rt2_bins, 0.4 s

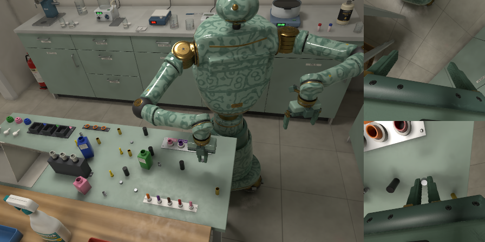R 459 -234 72, 1 -1 -100, 35 94 -1, 14. L 399 198 132, 0 0 -100, 0 100 0, 110. Base. Camera 1125 -323 952, -72 2 -69, 12 99 -9

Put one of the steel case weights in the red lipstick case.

0 66 139 133 128 128 128 255 128 128 128 128 128 128 0 128 128 128
